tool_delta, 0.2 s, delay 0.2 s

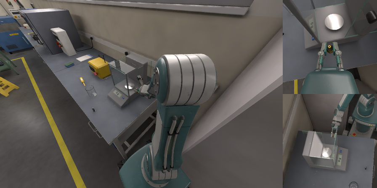R -38 499 526, -51 56 65, 79 0 61, 14. Camera 664, 0 72 69, 100 0 0

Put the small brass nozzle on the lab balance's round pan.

R504505501497500502486
